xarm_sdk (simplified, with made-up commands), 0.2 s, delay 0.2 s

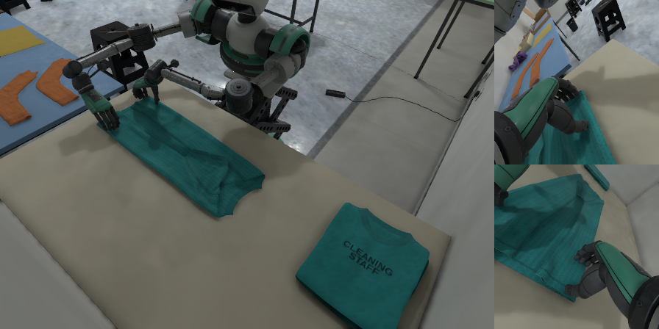R 640 -244 28, 0 2 -100, 0 100 2, 57, tips 15 11 125, 21 83 125, 4 83 126, -13 83 122, -28 86 110. L 437 -241 29, -1 -4 -100, 0 100 -4, 57, tips 15 -11 124, 21 -83 125, 4 -83 125, -12 -83 121, -27 -86 109. Base. Camera 1059 727 852, -54 -38 -75, -61 79 5
right.set_servo_cartesian([639.6, -244.3, 28.1, 178.9, 0.1, -179.9])
right.set_gripper_position(507)
right.move_thumb(14.6, 10.6, 124.7)
right.move_index(21.3, 83.2, 125.4)
right.move_middle(4.0, 82.5, 125.8)
right.move_ring(-12.6, 83.0, 122.0)
right.move_little(-27.6, 85.8, 109.7)
left.set_servo_cartesian([436.6, -240.8, 29.5, -177.8, -0.3, 179.9])
left.set_gripper_position(505)
left.move_thumb(14.9, -10.8, 124.4)
left.move_index(20.9, -82.7, 125.5)
left.move_middle(4.0, -83.0, 125.0)
left.move_ring(-12.4, -83.4, 121.5)
left.move_little(-27.5, -85.6, 109.0)
base.move(0.0, 0.0, 0.0)

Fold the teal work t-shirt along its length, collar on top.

right.set_servo_cartesian([639.2, -244.6, 20.3, 178.9, 0.2, -180.0])
right.set_gripper_position(506)
right.move_thumb(14.6, 10.4, 124.7)
right.move_index(21.3, 83.4, 125.4)
right.move_middle(4.0, 82.8, 125.8)
right.move_ring(-12.6, 83.2, 122.0)
right.move_little(-27.5, 85.8, 109.7)
left.set_servo_cartesian([436.2, -240.7, 20.7, -177.8, -0.3, 179.9])
left.set_gripper_position(509)
left.move_thumb(15.0, -10.8, 124.4)
left.move_index(20.9, -82.9, 125.5)
left.move_middle(4.1, -83.2, 125.1)
left.move_ring(-12.3, -83.3, 121.5)
left.move_little(-27.4, -85.6, 109.0)
base.move(0.1, 0.0, 0.0)
